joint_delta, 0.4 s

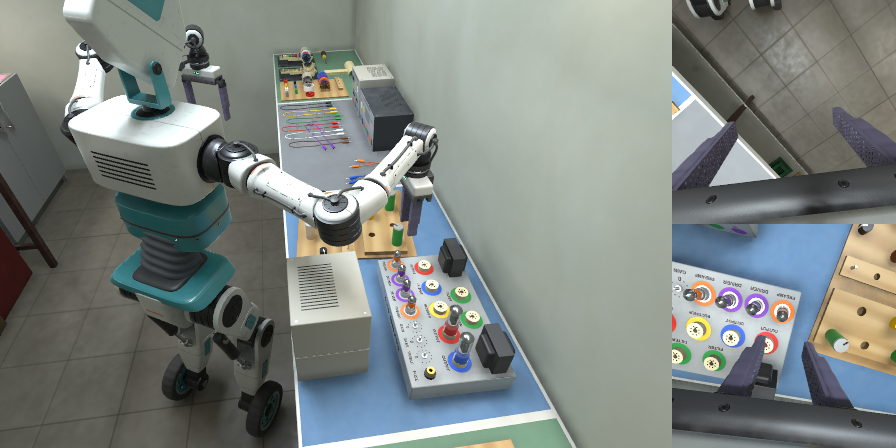R joints 89 114 -79 101 92 -99 44, 224 -619 206, 0 0 -100, 84 54 0, 50. L joints 113 36 -99 92 -71 95 -125, 479 177 282, 0 0 -100, 0 100 0, 128. Torso joints 364. Base. Camera -626 -763 916, 71 29 -64, 38 -93 -1

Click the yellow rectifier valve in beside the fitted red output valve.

R496371502531507504656503 L502499501498502502499500 T498 B500500500
